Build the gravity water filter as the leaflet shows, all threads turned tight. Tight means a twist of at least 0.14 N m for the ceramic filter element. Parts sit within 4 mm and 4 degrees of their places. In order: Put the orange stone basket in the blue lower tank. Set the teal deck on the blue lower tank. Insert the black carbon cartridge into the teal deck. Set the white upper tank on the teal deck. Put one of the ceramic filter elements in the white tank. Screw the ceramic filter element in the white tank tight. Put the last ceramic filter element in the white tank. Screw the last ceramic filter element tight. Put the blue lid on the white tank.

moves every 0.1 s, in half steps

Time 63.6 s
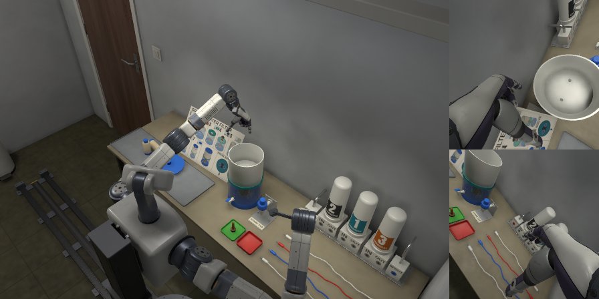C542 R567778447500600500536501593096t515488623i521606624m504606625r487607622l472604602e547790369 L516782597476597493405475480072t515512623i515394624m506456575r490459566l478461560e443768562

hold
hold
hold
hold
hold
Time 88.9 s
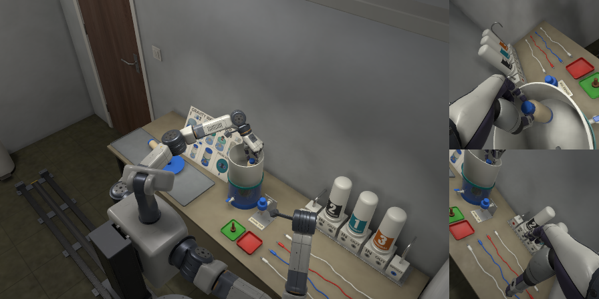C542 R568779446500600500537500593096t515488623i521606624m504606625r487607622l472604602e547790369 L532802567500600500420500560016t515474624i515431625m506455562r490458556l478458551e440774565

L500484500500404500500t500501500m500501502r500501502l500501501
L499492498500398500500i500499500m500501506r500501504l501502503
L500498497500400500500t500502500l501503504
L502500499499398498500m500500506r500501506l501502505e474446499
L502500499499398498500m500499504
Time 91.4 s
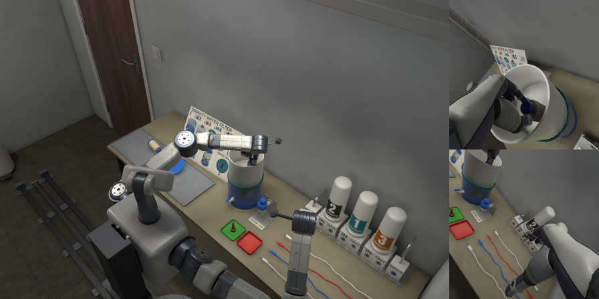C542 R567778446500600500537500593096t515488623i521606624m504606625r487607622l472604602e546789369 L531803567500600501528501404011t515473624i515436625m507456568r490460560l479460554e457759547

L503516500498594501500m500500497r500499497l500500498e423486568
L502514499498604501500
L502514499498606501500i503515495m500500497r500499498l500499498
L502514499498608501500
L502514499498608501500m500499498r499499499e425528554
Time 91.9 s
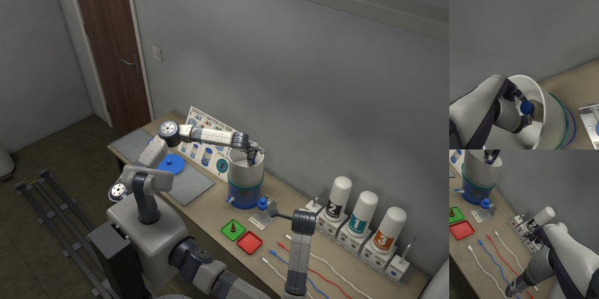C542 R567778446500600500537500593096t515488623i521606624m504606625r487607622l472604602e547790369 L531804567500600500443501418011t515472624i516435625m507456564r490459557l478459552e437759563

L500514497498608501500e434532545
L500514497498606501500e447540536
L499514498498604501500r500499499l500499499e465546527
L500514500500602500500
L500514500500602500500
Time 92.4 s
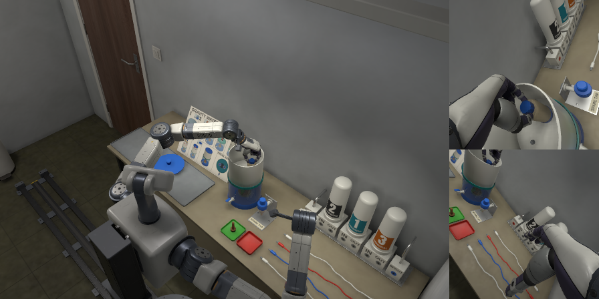C542 R567778446500600500537500593096t515488623i521606624m504606625r487607622l472604602e547790369 L532804567500600501400500494011t515472624i516435625m507455563r490458556l478458551e426767571

L499514498498604501500
L499512498498604501500
L499510498498604501500t501489498i501513497
L499508498498590501500t501496499i501505499
L499506498498568501500t500501500i500499500
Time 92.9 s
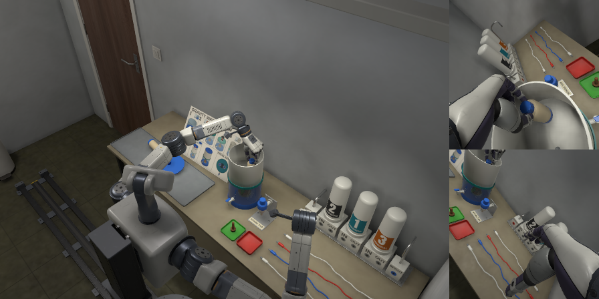C542 R567779446500600500537500593096t515488623i521606624m504606625r487607622l472604602e547790369 L532804566500600500428500569012t514472624i515434625m507455563r490458556l478458551e439776566

L499506498498538501500t501503500i501497500
Lt500502500
L498494501500486500500e484490512
L498484501500460500500
L498478501500432500500
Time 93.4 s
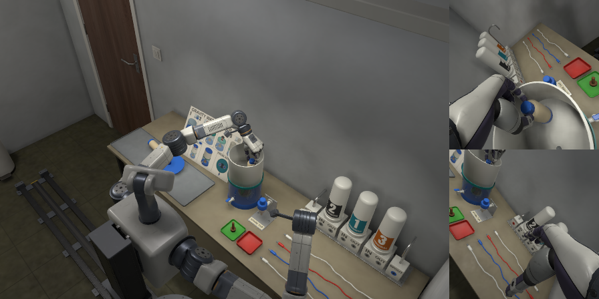C542 R568779446500600500537500593096t515488623i521606624m504606625r487607622l472604602e547790369 L531802566500600500423500564016t514475624i516432625m507455563r490458556l478458551e440774565

L500482500500410500500t500501500i499499500m500501505r500502503l500500502
L500490500500400500500m500500506r500502506l501502505
L499496498500398500500m499500506e446456517
L500498497500400500500t501501500i500499500m499500505l500501502
L502498499499400498500m500501504r500500502l500502503
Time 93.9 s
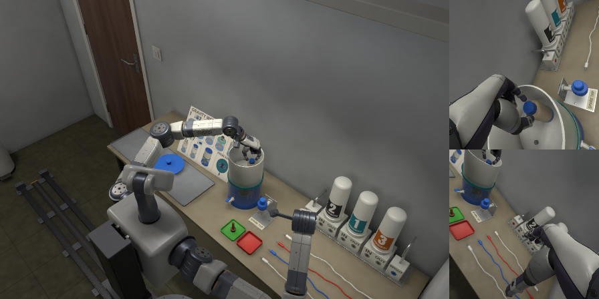C542 R567778446500600500537500593096t515488623i521606624m504606625r487607622l472604602e547789369 L531800566499600500401499484017t515476624i515430625m506456570r490460562l478460555e426766571

L502500499499398498500m500501504r500500502
L500500500500394500500t500501500m500500502r500500502l501501503e531450471
L502500499500394500500m500499502r500500502
L502500499500394500500r500500502l501500501
L502502499500394500500r500500502l500500501e576474445
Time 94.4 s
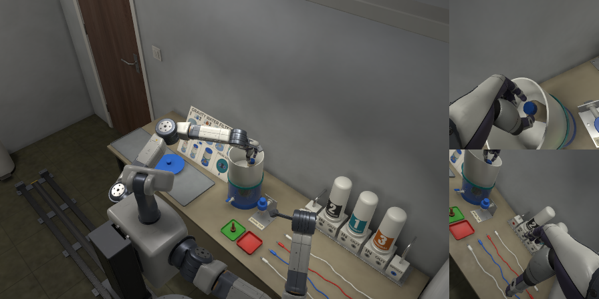C542 R567779446500600500537500593096t515488623i521606624m504606625r487607622l472604602e547790369 L531801566501600500451500413018t515477624i515430625m507456574r490460565l479461559e435756564

L500504500501392502500
L500508500500394503500
L502514499498394501500t500499500i500502500
L502514499498408501500t500496500i500504500
L500514497500428503500
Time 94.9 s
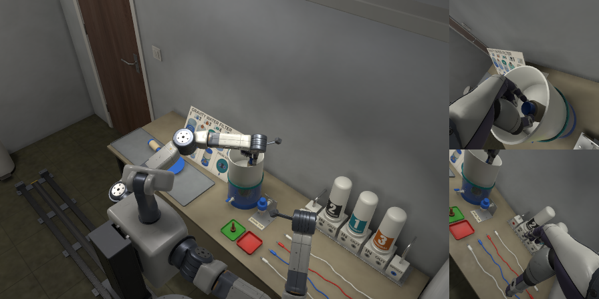C542 R568779446500600500537500593096t515488623i521606624m504606625r487607622l472604602e546789369 L532803567501600500534500406016t515475624i515432625m507456574r490460566l479461559e455757548

L499508498501458502500i500504500
L497504500500482500500t500502500i500504500
Lt500499500i500502500
Lt501493499i501507498m500500499r500500499l500499499
L500502497t501485497i501511497m500500497r500500497l501500497
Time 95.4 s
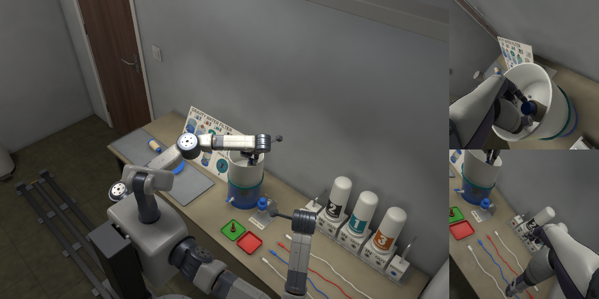C542 R567779446500600500537500593096t515488623i521606624m504606625r487607622l472604602e546789369 L531803567500600500547500411013t515474624i516435625m507456574r490460565l478461559e460760543

L500502497500506500500t502484496i502513496l501499497
L500506500500524500500t501484496i502514496m500500497r500500497
L500510500500548500500i502515496m500500497r500500497l501499498
L501512502500576500500m500500497l500500498
L501514502498596501500m500500497r500500497l500500498
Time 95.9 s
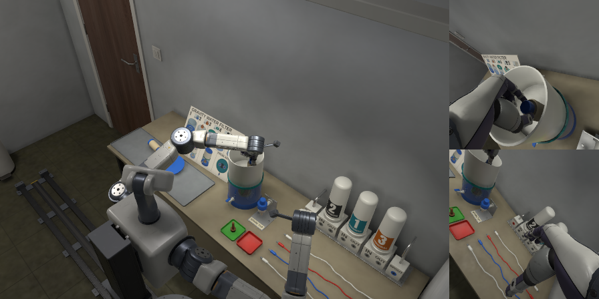C542 R567778446500600500537500593096t515488623i521606624m504606625r487607622l472604602e546789369 L531804566500600501510501400011t516472624i515435625m507456569r490460561l479460555e453758551

L501514502498604501500
L500514500498606501500m500500497r500499497l500499498
L500514500498608501500e417518560
L500514500498608501500e424526552
L499514498498606501500t499486496m500500497r500499498l500499498e436536544
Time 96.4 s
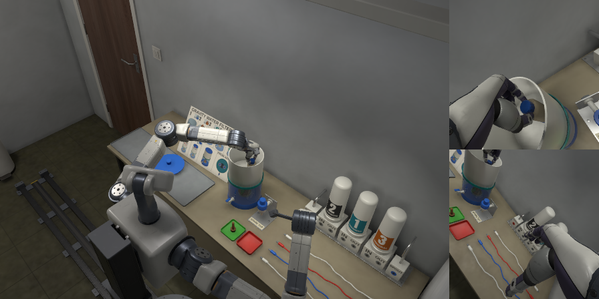C542 R567778446500600500537500593096t515488623i521606624m504606625r487607622l472604602e547790369 L531804567500600500427500431011t516471624i515434625m507456565r490459558l479459553e433760566

L499514498498606501500e450544536
L499514498500604500500e467546526
L500514500499604498500t500488497i503517495m500499499r499499499
L500514500497602500500
L500514500498602501500
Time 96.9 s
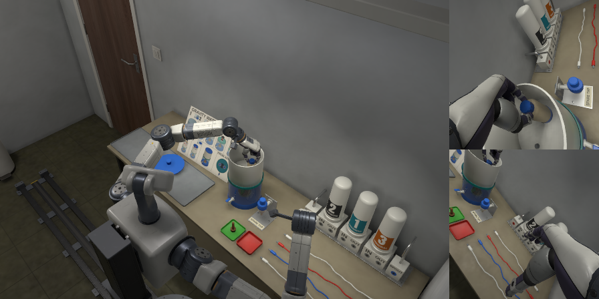C542 R567778446500600500537500593096t515488623i521606624m504606625r487607622l472604602e547790369 L531804567501600500401501513011t515471624i515434625m507455563r490458556l478458551e427771572

L499512498500604503500
L499510498500602503500t500490498i502512497
L499508498498586501500t500497499i500504499
L499506498498564501500t500501500i500499500
L499506498498536501500t501503500i500496500
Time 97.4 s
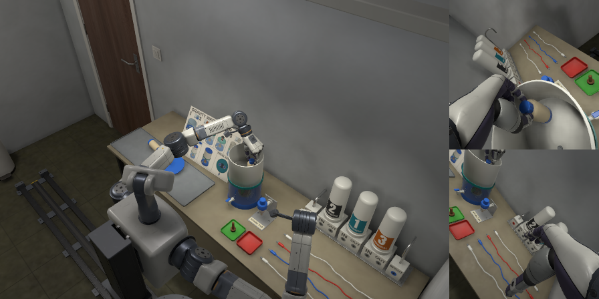C542 R567779446500600500537500593096t515488623i521606624m504606625r487607622l472604602e547790369 L531804566500600500433500574014t514473624i515433625m507455563r490458556l478458551e442776564

L499502498500512500500
L500494500500484500500e479492512
L498484501500458500500t500501500
L498478501500430500500i500499500m500500501r500500501l500500501
L498482501500410500500t500501500m500501505r500500503l500502504
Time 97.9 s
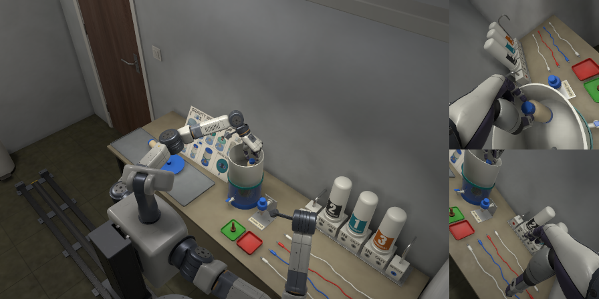C542 R567779446500600500537500593096t515488623i521606624m504606625r487607622l472604602e546789369 L531801566500600500413500549017t515475624i515430625m507455563r490458557l478458551e436774567

L500490500500400500500t500501500m500502507r500501504l500501503e436466527
L500496497500400500500t500501500m500502508r500502507l501502505e451454514
L500498497500400500500m499500506l501500503
L502500499499400498500m499500504r500501505l500500503
L502500499499398498500t500501500l500500502
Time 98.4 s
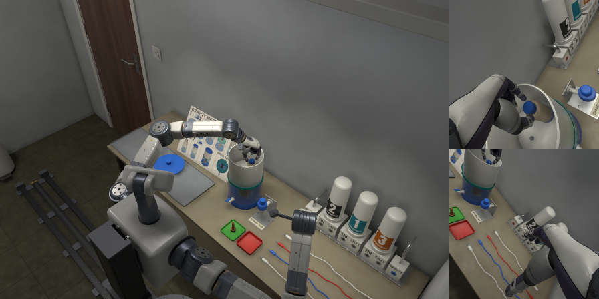C542 R567779446500600500537500593096t515488623i521606624m504606625r487607622l472604602e547790369 L531801566500600500406500465018t515476624i515429625m506457573r490460564l478460557e426764570

L502500499500398500500m500500502r500500502e535450470
L502500499500396500500
L502500499500396500500l501500501
L500502500500394500500i500501500e576476445
L501504502500394500500
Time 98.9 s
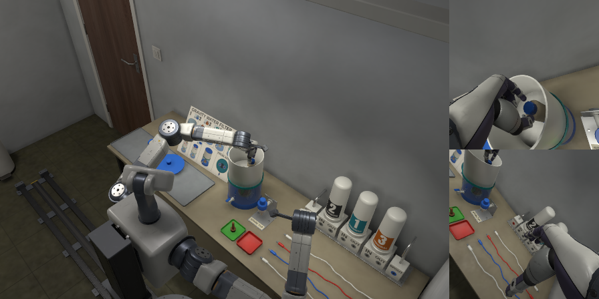C542 R567779446500600500537500593096t515488623i521606624m504606625r487607622l472604602e547789369 L531801567501600500469501405018t515476624i515429625m506457574r490460566l479460559e439755561

L500508500500394503500
L500514497500394503500t500498501i500504500l500501501
L500514497498410501500t500496501i500505500
L500514497498434501500i500505500
L499508498498462501500t500494500i500506500
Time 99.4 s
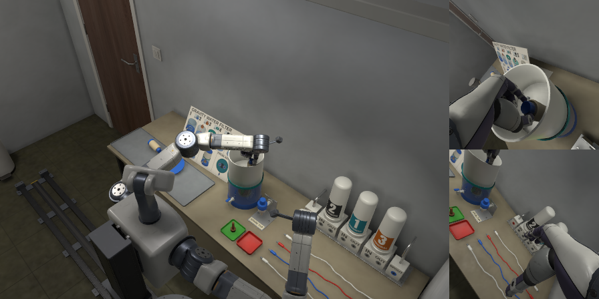C542 R568779446500600500537500593096t515488623i521606624m504606625r487607622l472604602e547789369 L531803566500600500542500409014t515474625i515433626m506457574r490460566l478461560e458759546

L499504498500484500500t500498499i500502499
L499502498500496500500t501492498i501508498m500500499r500500499l500499499
Lt502487496i502513496m500500497r500500497l501500497
Lt502483495i502516495
L500502500500508500500m500500497r500500497l501499497
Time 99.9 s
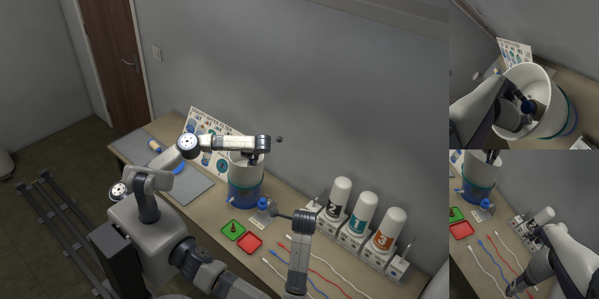C542 R567779446500600500537500593096t515488623i521606624m504606625r487607622l472604602e547789369 L531804566500600500545500411011t515472624i515434625m506457571r490460563l479461557e460760544

L500506500500526500500m500500497r500500497l501499497
L500510500500550500500t501489497i502512497m500500497
L498512501500578500500t500488497m500500497r500500497l500500498
L500514503498596501500t500487497i503514496m500500497r500499497l500500498
L501514502498604501500t500485496i503516495m500500497l500500498
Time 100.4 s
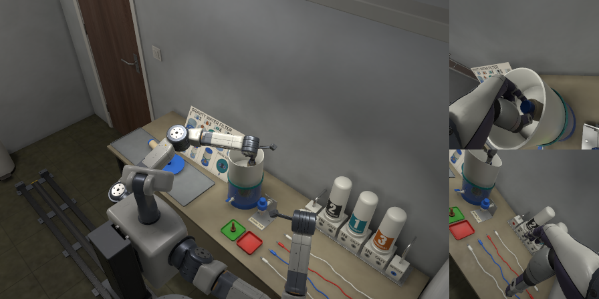C542 R567778446500600500537500593096t515488623i521606624m504606625r487607622l472604602e546789369 L531804566500600501489501401011t516471624i516434625m506457567r490460559l479460553e448758555

L500514500498604501500m500500497r500499497l500499498
L500514500498606501500m500500497e417520560
L500514500498606501500m500499498r500499498l500499499e426528551
L500514500498606501500e434534542
L500514500498606501500e449544535
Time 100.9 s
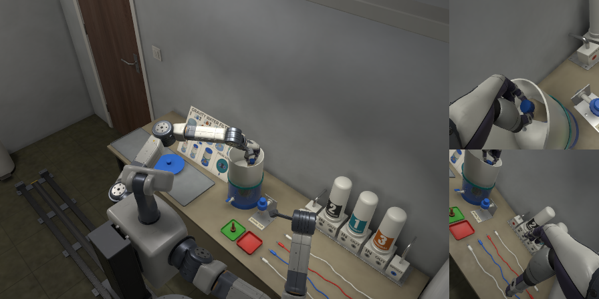C542 R567778446500600500537500593096t515488623i521606624m504606625r487607622l472604602e546789369 L531804567500600500415500447011t516470624i516434625m506456563r490458557l478459552e430762568

L500514500498602501500t500487496m500499499r500499499l500499499e466546525
L500514500498602501500
L500514500498600501500
L500514500498602501500
L499512498498604501500
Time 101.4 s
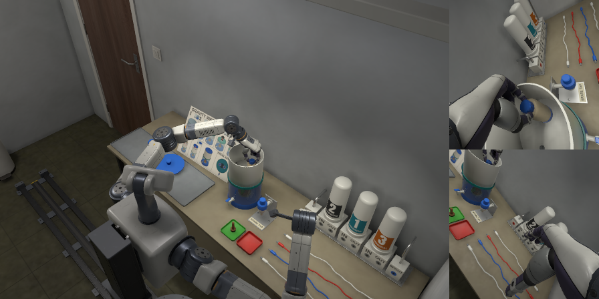C542 R567779446500600500537500593096t515488623i521606624m504606625r487607622l472604602e547790369 L531804567500600500405500530011t515471624i515433625m506455563r490458556l478458551e429773571

L499510498498602501500t500491498i501512497
L499508498498584501500t500497499i500504499
L499506498500560500500t500501500i500499500
L497506500500534500500t501502500i501497500
L498502501500510500500
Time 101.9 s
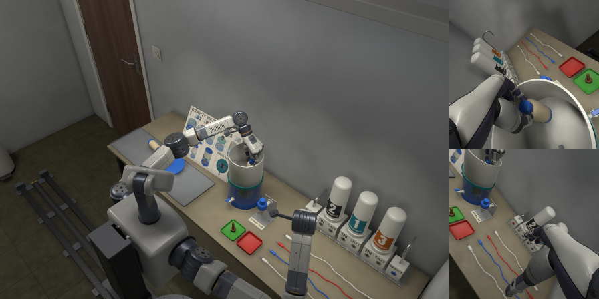C542 R567779446500600500537500593096t515488623i521606624m504606625r487607622l472604602e547790369 L531805567501600500434500575014t514473624i515431625m506455563r490458556l478458551e443776563

L498492501498478501500e476490515
L500482500501450502500t500501500
L498478501501422502500
L499482498500406500500t500502500m500501502r500501502l500501501
L499492498499400498500
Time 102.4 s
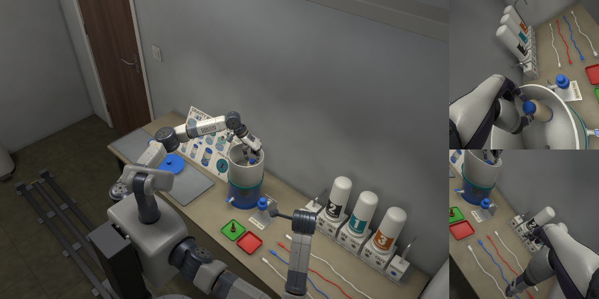C542 R567778446500600500537500593096t515488623i521606624m504606625r487607622l472604602e547790369 L531801567499600500404499528016t515474624i516430625m506455563r490458557l478458551e432773570

L502496499499398498500e458452510
L502500499499398498500t500501500m500501505r500502503l501501504
L502498499500398500500t500501500i499500500m500500506r500502503l501501503
L500500497500396500500m500500506r500501506
L502500499500392500500t500501501m500500505l501502503e546452464
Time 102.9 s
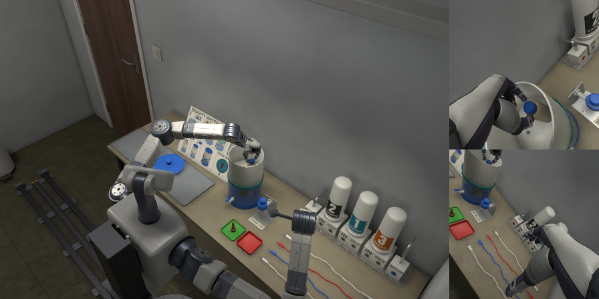C542 R567778446500600500537500593096t515488623i521606624m504606625r487607622l472604602e547789369 L531801566500600500418500443017t515476624i515430625m506456570r490460562l479460555e428761569

L502502499500386500500l501502503
L503502500500384500500r500500502
L502506499500382500500m500500502r500500502l500500502e592484433
L502510499501382502500
L500512497500390503500t500494500i500504501l500499502
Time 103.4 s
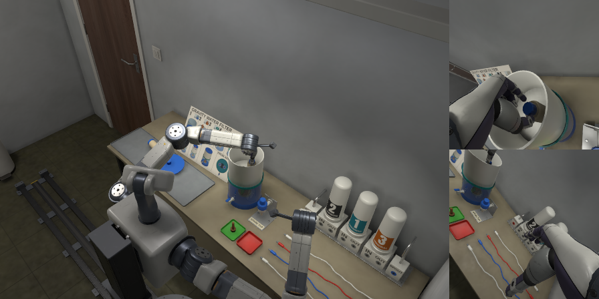C542 R567779446500600500537500593096t515488623i521606624m504606625r487607622l472604602e547789369 L531802567501600501505501400017t515476625i515430625m507457574r490460566l479462558e447755555

L500514497498412501500
L498510497498440501500t500494500i500505500
L497506500501470502500t501500500i501507500
Lt501494498i501508498
Lt502488496i502513496m500500497r500500498l500500498
